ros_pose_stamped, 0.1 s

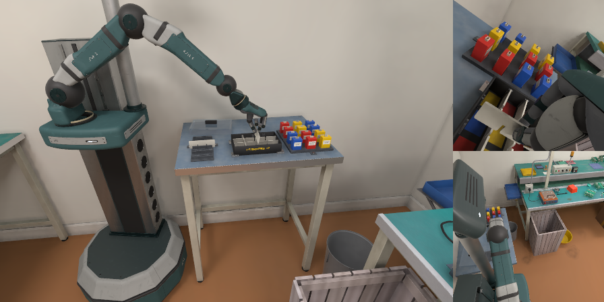R -89 670 82, -11 4 -99, -5 100 4, 0, tips 15 39 124, 16 52 126, 7 44 64. Base. Camera 816 634 497, -86 -9 -49, -9 100 -3
pose: {position: {x: -0.0886, y: 0.6699, z: 0.0824}, orientation: {x: 0.025, y: -0.998, z: -0.019, w: 0.056}}
gripper: {position: 0.0000}
thumb: {thumb_x: 0.0153, thumb_y: 0.0389, thumb_z: 0.1236}
index: {index_x: 0.0165, index_y: 0.0524, index_z: 0.1256}
middle: {middle_x: 0.0066, middle_y: 0.0441, middle_z: 0.0645}
base: {forward: 0.0000, left: 0.0000, turn_left: 0.000}

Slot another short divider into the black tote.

pose: {position: {x: -0.0938, y: 0.6673, z: 0.0802}, orientation: {x: 0.030, y: -0.998, z: -0.016, w: 0.057}}
thumb: {thumb_x: 0.0162, thumb_y: 0.0456, thumb_z: 0.1213}
index: {index_x: 0.0175, index_y: 0.0461, index_z: 0.1235}
middle: {middle_x: 0.0066, middle_y: 0.0441, middle_z: 0.0644}
